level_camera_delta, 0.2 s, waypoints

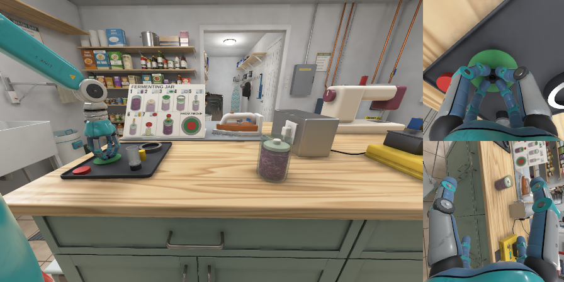R 387 -72 -32, -53 54 65, 68 -19 71, 126, tips 0 -73 123, 72 0 123, 0 72 123, -72 0 123. L -370 213 456, 0 100 -1, -21 1 98, 16, tips 0 13 123, 15 0 123, 0 -16 123, -14 0 122. Base. Head 40 19. Camera 240, 0 33 94, 100 0 0

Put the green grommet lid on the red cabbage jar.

R500500500 L501435501500500500485t500489494i485500492m500515492r513500493 B500500500 E499500
